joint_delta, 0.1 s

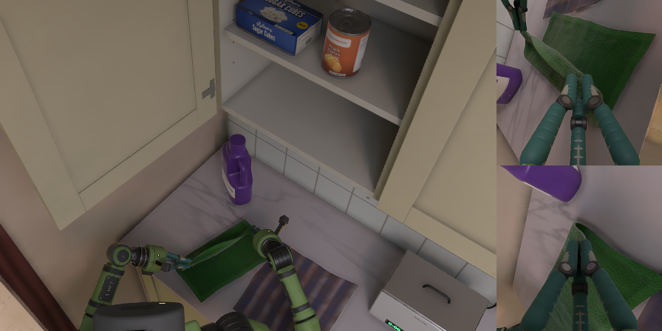R joints -22 42 33 124 -131 59 24, 461 -445 83, 82 -2 -58, -22 -94 -28, 5. L joints 38 -4 -37 83 -110 81 -69, 432 -185 82, -19 -83 -53, -90 35 -24, 8. Torso joints 779. Camera -307 -61 1534, 56 -25 -79, -39 -92 2

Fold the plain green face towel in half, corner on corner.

R494498502501500497493496 L498501500499501501502499
